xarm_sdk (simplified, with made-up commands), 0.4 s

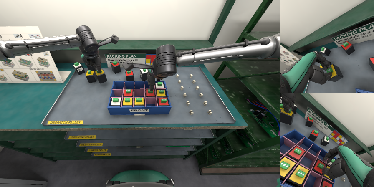R 476 -57 120, 3 0 -100, 100 -2 3, 22, tips 15 28 125, 24 65 126, 6 65 126, -10 42 59, -22 41 52. L 600 215 120, 1 1 -100, -86 -51 -1, 8, tips 15 -34 124, 24 -57 126, 7 -58 125, -10 -42 56, -22 -42 51. Base. Head -1 43. Camera 125 -1 462, 66 -1 -75, -1 -100 0
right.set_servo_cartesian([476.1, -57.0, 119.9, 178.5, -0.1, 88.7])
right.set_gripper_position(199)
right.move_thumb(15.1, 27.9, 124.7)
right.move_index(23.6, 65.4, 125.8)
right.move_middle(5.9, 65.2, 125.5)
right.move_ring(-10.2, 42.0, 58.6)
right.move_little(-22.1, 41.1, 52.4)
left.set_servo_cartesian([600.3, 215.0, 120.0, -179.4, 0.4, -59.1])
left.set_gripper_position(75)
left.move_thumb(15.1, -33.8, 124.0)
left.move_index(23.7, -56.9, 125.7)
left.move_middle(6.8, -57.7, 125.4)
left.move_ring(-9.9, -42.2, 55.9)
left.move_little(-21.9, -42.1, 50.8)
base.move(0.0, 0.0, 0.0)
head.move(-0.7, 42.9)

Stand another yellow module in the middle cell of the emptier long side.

right.set_servo_cartesian([503.0, -117.2, 152.0, 179.3, -0.1, 103.1])
right.set_gripper_position(224)
right.move_thumb(15.2, 26.2, 124.7)
right.move_index(23.6, 66.8, 125.8)
right.move_middle(5.8, 66.5, 125.5)
right.move_ring(-10.2, 40.9, 64.3)
right.move_little(-21.6, 39.5, 57.9)
left.set_servo_cartesian([589.2, 184.2, 191.3, -179.4, 0.1, -63.1])
left.set_gripper_position(0)
left.move_thumb(17.1, -56.4, 116.1)
left.move_index(21.8, -45.0, 121.6)
left.move_middle(6.0, -47.1, 120.4)
left.move_ring(-10.4, -41.7, 56.5)
left.move_little(-21.6, -42.1, 50.7)
